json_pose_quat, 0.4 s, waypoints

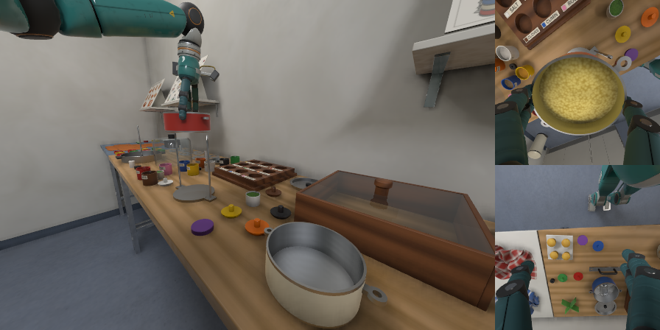R 289 -300 282, -1 0 -100, 0 100 0, 126, tips 0 -75 146, 12 74 147, -12 74 147. L 403 557 253, -7 8 -99, -58 -81 -2, 123, tips 0 72 146, 12 -68 147, -12 -69 147. Base. Head 46 14. Camera 173 67 229, 67 70 -25, 72 -70 0
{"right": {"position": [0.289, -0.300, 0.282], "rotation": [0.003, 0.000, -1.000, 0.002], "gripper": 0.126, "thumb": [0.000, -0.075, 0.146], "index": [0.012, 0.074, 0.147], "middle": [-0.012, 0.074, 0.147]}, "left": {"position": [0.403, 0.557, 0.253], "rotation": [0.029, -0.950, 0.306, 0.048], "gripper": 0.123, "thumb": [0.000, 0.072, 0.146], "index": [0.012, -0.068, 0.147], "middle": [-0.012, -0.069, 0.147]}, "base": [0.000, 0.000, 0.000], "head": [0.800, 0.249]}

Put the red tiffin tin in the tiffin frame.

{"right": {"position": [0.289, -0.300, 0.283]}, "left": {"position": [0.404, 0.557, 0.116], "rotation": [0.029, -0.951, 0.306, 0.044], "gripper": 0.109, "thumb": [0.000, 0.045, 0.151], "index": [0.012, -0.046, 0.151], "middle": [-0.012, -0.050, 0.150]}, "head": [0.798, 0.249]}
